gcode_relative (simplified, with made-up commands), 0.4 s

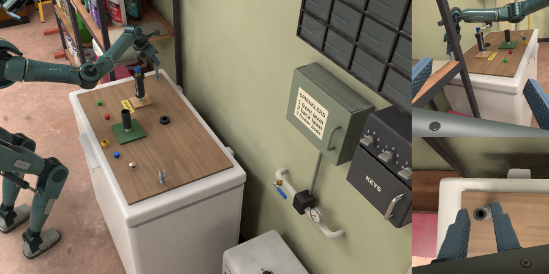R 687 -344 109, 47 -7 -88, -15 -99 0, 27. L 438 229 277, 7 -99 -7, -91 -4 -41, 110. Base. Camera -461 -1615 1142, 57 48 -66, 65 -76 1

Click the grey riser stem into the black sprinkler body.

T1 G91 G1 X2.9 Y-0.5 Z-4.9
